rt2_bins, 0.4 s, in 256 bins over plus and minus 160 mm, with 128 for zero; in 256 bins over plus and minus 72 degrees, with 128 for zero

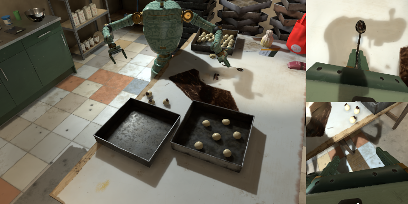R 529 -354 192, 51 51 -69, 71 -71 0, 110. L 500 594 104, 19 60 -78, 91 -40 -9, 9. Base. Camera 2256 150 1211, -75 -11 -66, -8 99 -6

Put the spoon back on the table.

0 128 128 128 128 128 128 0 91 201 115 132 127 154 254 128 128 128
